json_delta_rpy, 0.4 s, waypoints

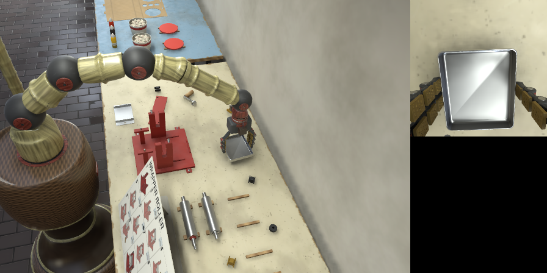R 811 -71 43, 5 0 -100, -100 -6 -5, 109. Base. Camera 383 -959 1176, 20 64 -74, 97 -26 4

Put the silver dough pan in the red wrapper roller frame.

{"arm": {"position": {"x": -91.6, "y": 26.7, "z": 107.9}, "rotation": {"roll": -0.6, "pitch": -13.5, "yaw": -1.4}, "grip": 0.79}, "base": {"forward": 0.1, "left": 0.0, "turn_left": 0.0}}
